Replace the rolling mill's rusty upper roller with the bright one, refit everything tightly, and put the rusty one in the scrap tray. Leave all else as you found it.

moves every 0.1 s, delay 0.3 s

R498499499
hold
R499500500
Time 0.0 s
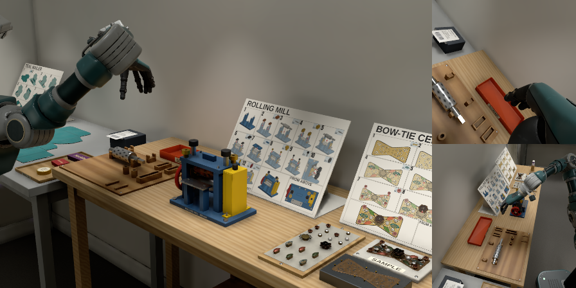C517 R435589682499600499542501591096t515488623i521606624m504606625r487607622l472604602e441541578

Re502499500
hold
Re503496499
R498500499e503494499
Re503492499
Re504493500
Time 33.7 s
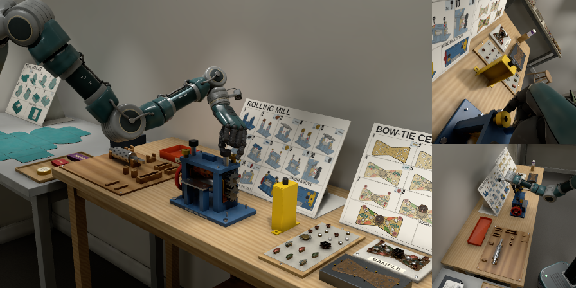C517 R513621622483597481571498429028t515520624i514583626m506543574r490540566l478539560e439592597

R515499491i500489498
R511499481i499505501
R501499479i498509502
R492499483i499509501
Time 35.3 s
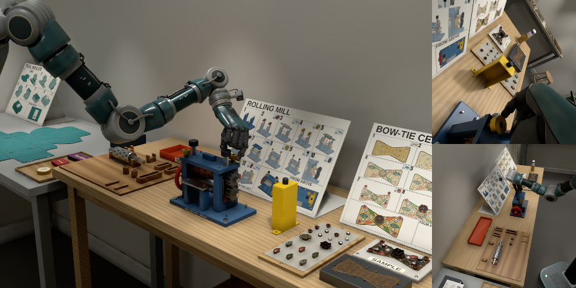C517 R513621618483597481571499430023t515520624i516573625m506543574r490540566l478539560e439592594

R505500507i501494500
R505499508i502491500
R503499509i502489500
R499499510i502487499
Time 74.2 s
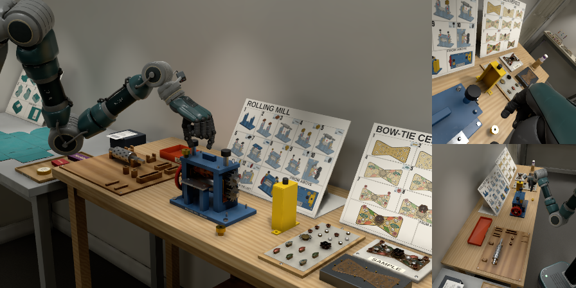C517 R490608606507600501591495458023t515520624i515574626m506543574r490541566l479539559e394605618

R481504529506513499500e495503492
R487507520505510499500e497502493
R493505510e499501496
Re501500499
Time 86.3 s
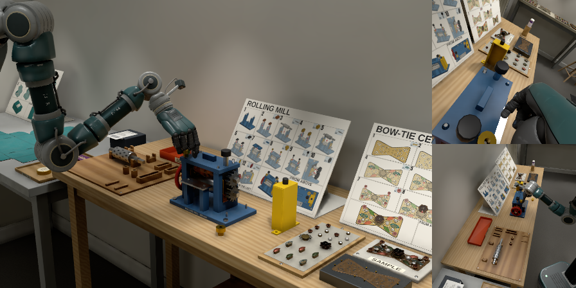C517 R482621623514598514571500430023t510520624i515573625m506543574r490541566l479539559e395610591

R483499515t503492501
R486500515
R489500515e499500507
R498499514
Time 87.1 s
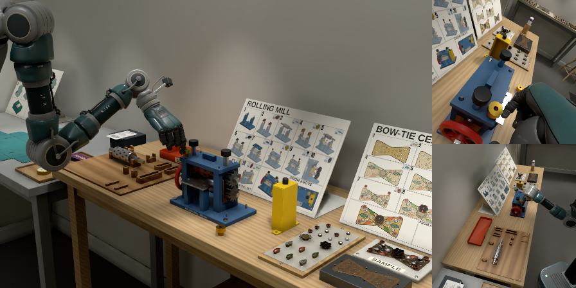C517 R472621633514598514571499430022t515521624i515574625m506543574r490541566l479539559e389611594

R508500507i502496501
R504500509i503493500
R502500509i503491500
R504500507i502488499
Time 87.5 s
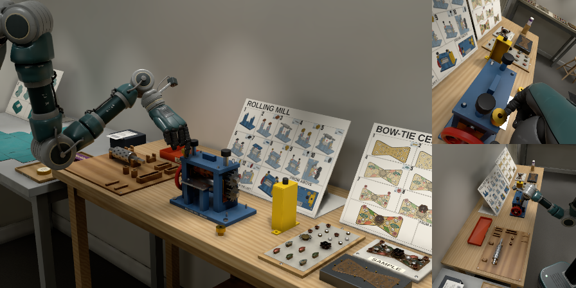C517 R476621633514598514570500429025t515521624i513579626m506543574r490541566l479539559e392610597

R508499502i501487499
R514499492i501487498
R518499482
R513499479i499500500
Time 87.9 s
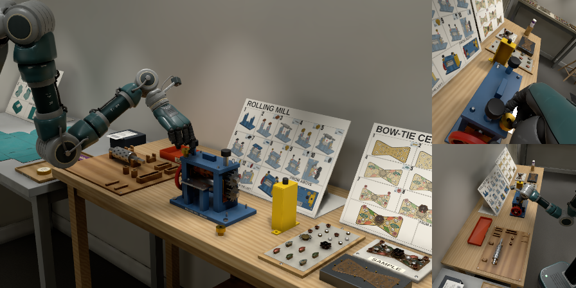C517 R479621636515598514571499430024t515521624i516577626m506543574r490541566l479539559e394610599

R504500483i499505501
R496499489i499506501
R493499492t496504500e498500492
R493500491t494506500
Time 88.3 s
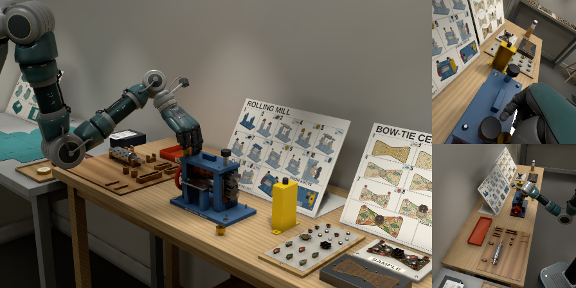C517 R485621630514598514571500430023t517518624i516568625m506543574r490541566l479539559e398610597

R495500489t493508500
R498500489t492511499
R501500489t493514499
R498500485t495517498
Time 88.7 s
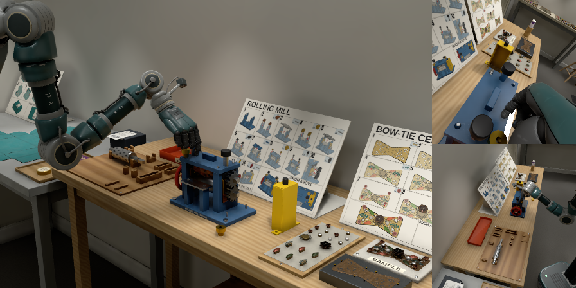C517 R483621628514598515571500430031t519513625i515573626m506543574r490541566l479539559e397610594

R493500484t500518498
R485500496t504514498
R479499510t504499500
R479499516t503493501
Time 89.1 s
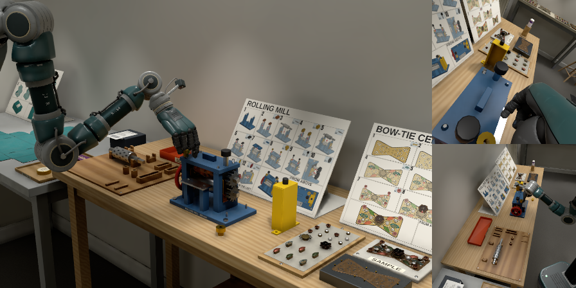C517 R482621623514598514571500430021t510522624i515573626m506543574r490541566l479539559e395610591

R483499515t502492501
R486500514
R489499515e499500507
R498499514
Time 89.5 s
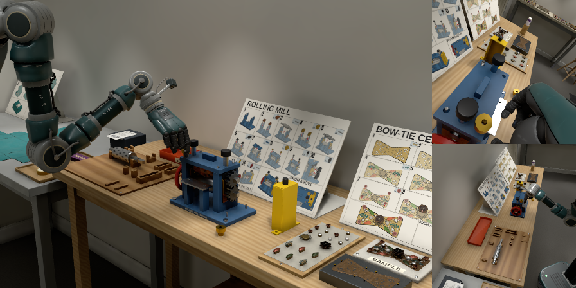C517 R475621627514598514571500430020t514524624i515573626m506543574r490541566l479539559e390611591

R508500512
R510500506
R509499504
R509500505
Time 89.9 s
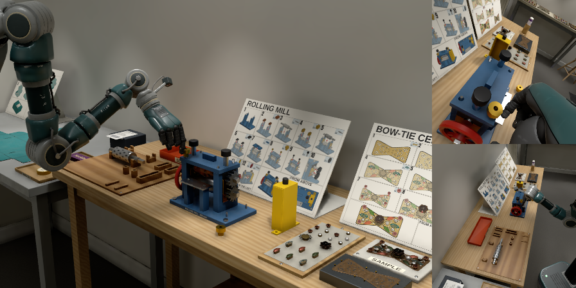C517 R472621633514598514571499430023t515521624i515573626m506543574r490541566l479539559e389611595

R507500507i502496499
R504500509i503493499
R502499509i503491499
R504499507i502488499
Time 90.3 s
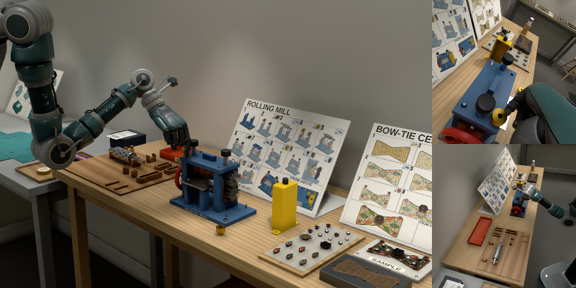C517 R476621633514598514570499429025t515521624i513579626m506543574r490541566l479539559e392610597

R508499503i502487499
R514500492i501487499
R518500482i501490499
R513499479i499499500
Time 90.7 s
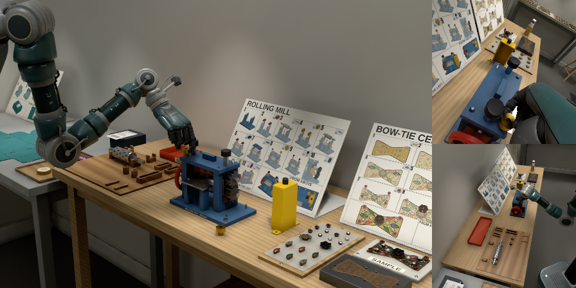C517 R479621636515598514571499430025t515520624i515578625m506543574r490541566l479539559e394610599

R504499483i498505501
R497499489i499506501
R493499492t497506500
R493499491i500502500e498501492
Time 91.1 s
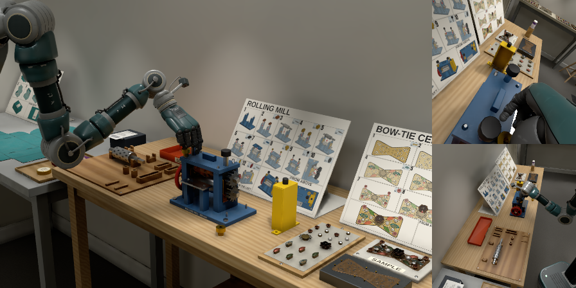C517 R485621630514598514571500430023t517517625i516568625m506543574r490541566l479539559e398610597

R495499490t494509499
R499500489t494511499
R501500488t494514498
R498500485t495517498
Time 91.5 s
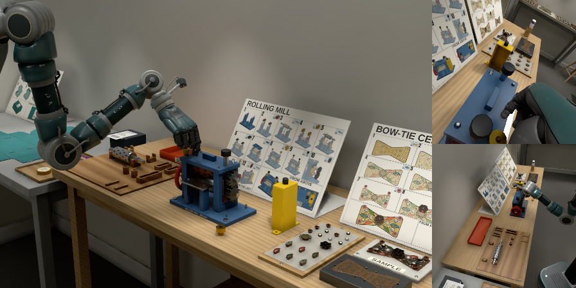C517 R483621628514598515571500430030t519513625i515573626m506543574r490541566l479539559e396610594

R493500484t499519498
R486499496t503516498
R481499510t503500500
R486499517t503493501
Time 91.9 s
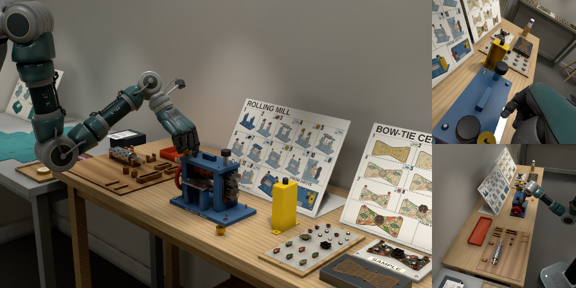C517 R482621623514598514571500430022t510521624i515573625m506543574r490541566l479539559e395610592

R497499518t502492501
R506500515t501495501
R509500511
R506499506
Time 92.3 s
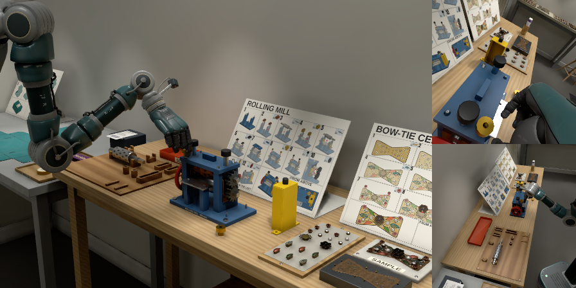C517 R477621627515598514571500430019t514524624i515573625m506543574r490541566l479539559e391611592

hold
hold
hold
hold
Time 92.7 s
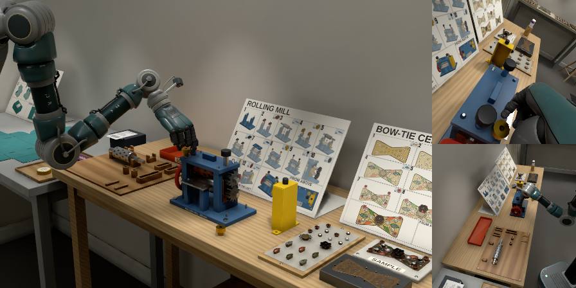C517 R480621631514598514571500430023t515521624i515573625m506543574r490541566l479539559e394610597

hold
R508500499e511499499
R516499498
R514499493
R504499490
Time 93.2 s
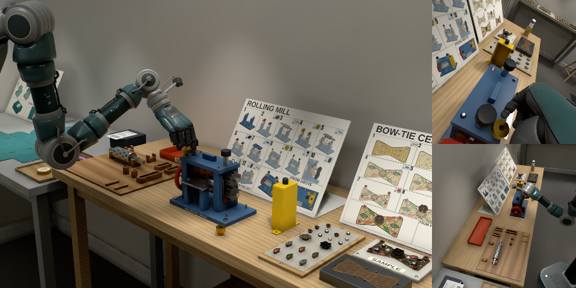C517 R480621631514598514571500430023t515521624i515573625m506543574r490541566l479539559e394610597

R496498490
R493499491t499505499
R493499491t497507499
R494499489t495508499
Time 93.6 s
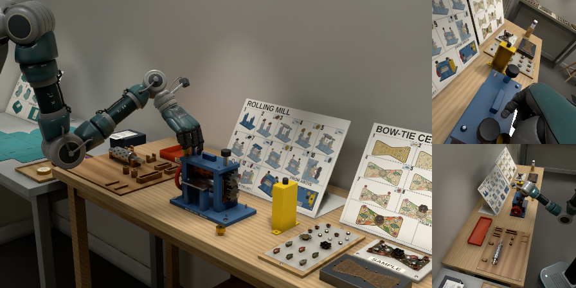C517 R485621630514598514571500430027t516516625i515573625m506543574r490541566l479539559e398610596

R498499488t493510499
R500499487t492513498
R498499484t493517498
R493500483t496520497
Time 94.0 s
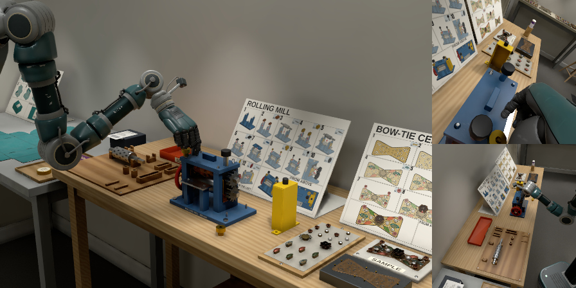C517 R483621628514598515571500430030t520513625i515573625m506543574r490541566l479539559e396610594

R486500495t501517498
R479499510t503501500
R479499516t504493502
R483499515t503492502e494499504
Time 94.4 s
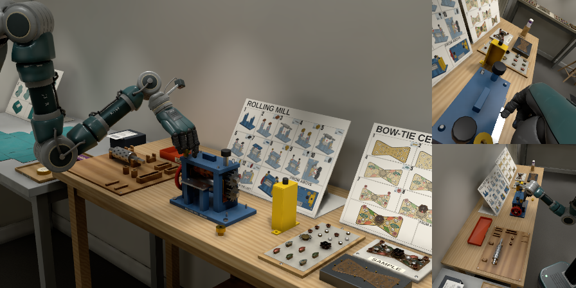C517 R482621622514598514571500430019t511524623i515573625m506543574r490541566l479539559e394611591

R486499514
R489499514
R498500514t500499500
R507500513
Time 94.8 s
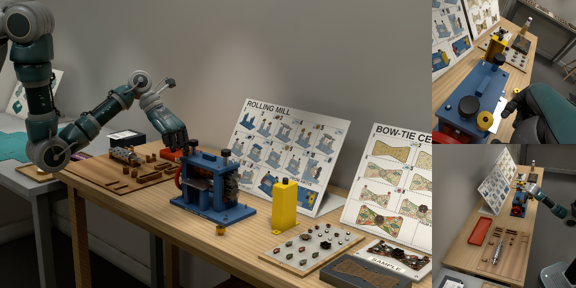C517 R474621628515598514571500430020t515523624i515573625m506543574r490541566l479539559e389611592

R509499507
R509499504
R510500505
R508500507i502496500
